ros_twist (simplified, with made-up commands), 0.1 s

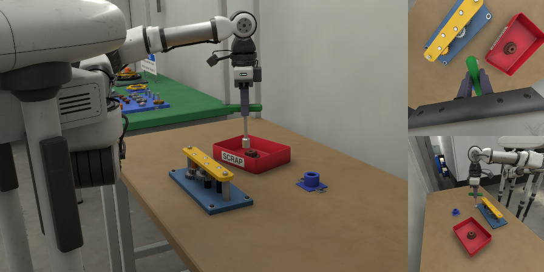R 728 94 1023, 1 0 -100, 70 72 1, 17. Base. Camera -105 -815 1340, 58 76 -30, 79 -62 -5

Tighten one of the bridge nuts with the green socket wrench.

twist: {linear: {x: -0.069, y: 0.104, z: 0.017}, angular: {x: 0.00, y: -0.02, z: 0.71}}
gripper: {position: 0.008}
cmd_vel: {linear: {x: 0.000, y: 0.000}, angular: {z: 0.00}}
